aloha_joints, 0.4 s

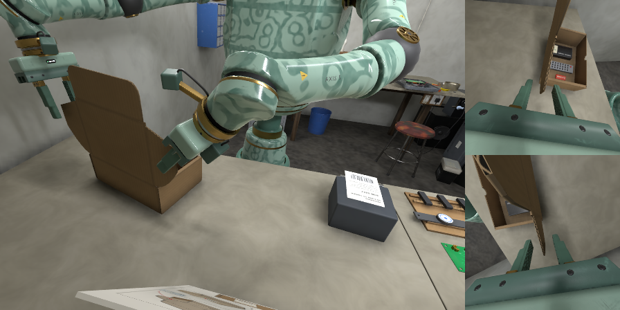R joints 77 29 -74 47 117 -100 -48, 601 -268 188, -2 21 -98, 100 8 0, 40. L joints 65 21 -65 58 117 -76 -43, 582 61 173, 5 -65 -76, -100 -6 -1, 40. Torso joints 414. Base. Camera 832 334 414, -73 -43 -53, -54 84 6
[1.137, 0.361, -1.131, 1.009, 2.045, -1.331, -0.742, 0.36, 1.351, 0.506, -1.296, 0.825, 2.047, -1.745, -0.841, 0.36, 0.414, 0.000, 0.000, 0.000]

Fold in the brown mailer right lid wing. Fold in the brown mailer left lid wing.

[1.135, 0.366, -1.133, 1.020, 2.037, -1.322, -0.732, 0.00, 1.351, 0.505, -1.296, 0.822, 2.047, -1.745, -0.843, 0.00, 0.414, 0.000, 0.000, 0.001]
